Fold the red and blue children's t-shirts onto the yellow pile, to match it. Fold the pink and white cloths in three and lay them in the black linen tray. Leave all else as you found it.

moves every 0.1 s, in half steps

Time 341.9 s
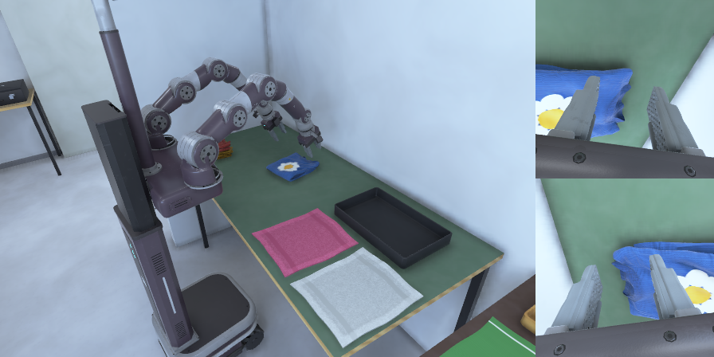C532 R542681600527591532428541444050e488586542 L504681644537591520570459559050e439581605

hold
R495498495500504502500 L497498495498498500500
R490498492501508506500 L493500489494494500500
R483500488502514510500 L487502483490486500500
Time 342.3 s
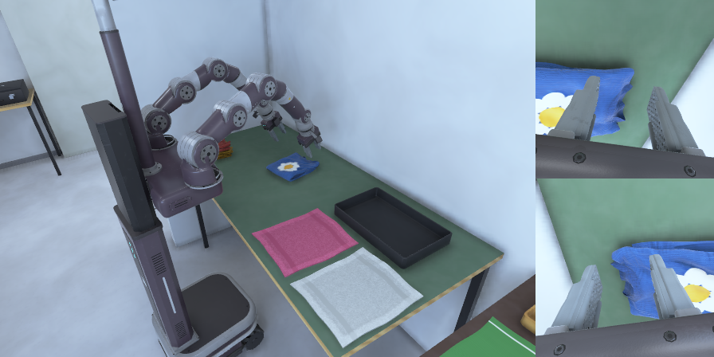C532 R541681599526591532426540446050e488585542 L504681643536591519569460561050e439581604

R477502483503522514500 L484502477488480501500
R472504480502528516500 L480502470484474500500
R468504479502530518500 L479504464481472499500
R466504478503530520500 L476506463479472499500
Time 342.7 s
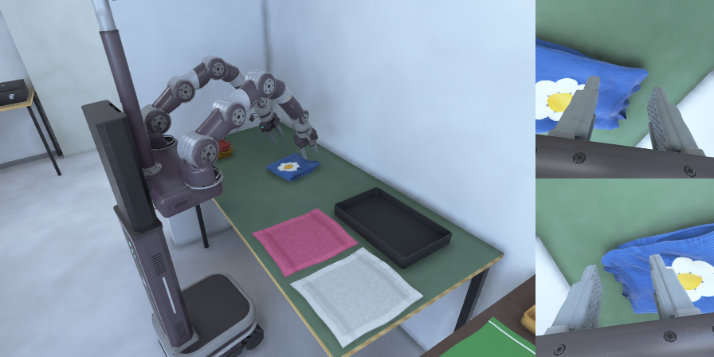C532 R536682595521593529413531463050e487582541 L500682637533593515556468577050e439579603

R465504476505532519500 L477504465480472501500
R465504476503532520500 L477504465480470503500
R467504475501532520500 L477504465480470503500
R467504475501532518500 L477506465480470503500
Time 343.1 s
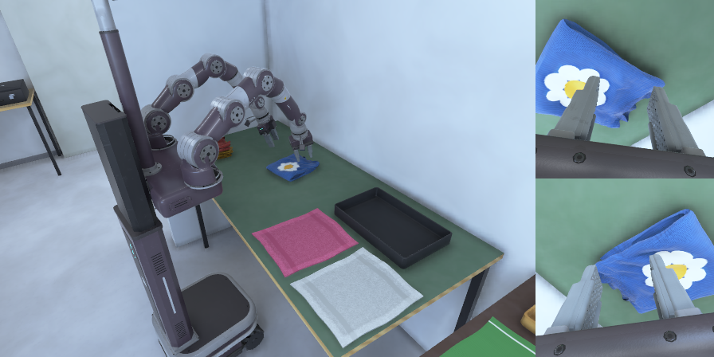C532 R529684591514595527403518486050e486579540 L495683630529595508537482591050e438576601

R465504476501532518500 L476506463483470504500
R463502476501532518500 L477504465483470504500
R463504476501532518500 L475504465483470504500
R465504476499532519500 L475504465483470504500
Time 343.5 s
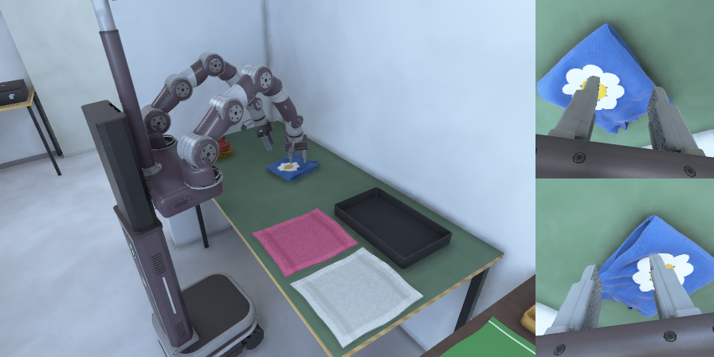C532 R521685586507597525401504511050e485576539 L490685622525597501514495599050e437574600

R465504476496532517500 L477504465483470504500
R465504476498532517500 L474506463483468506500
R463506476498532517500 L474506463483468506500
R463506476498534517500 L475504465483470506500
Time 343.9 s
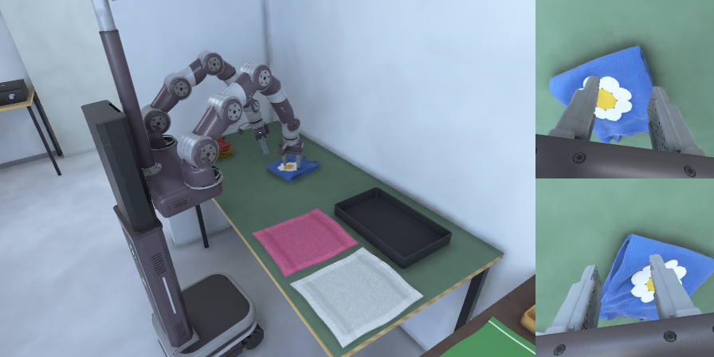C532 R513686580500597523407492536050e484574538 L485686615521598495490508599050e437573598

R463504476498534517500 L475504465483470506500
R463504474496532517500 L475506465485470508500
R463504474494532516500 L475506465485470508500
R465504476494532516500 L475506467485468508500
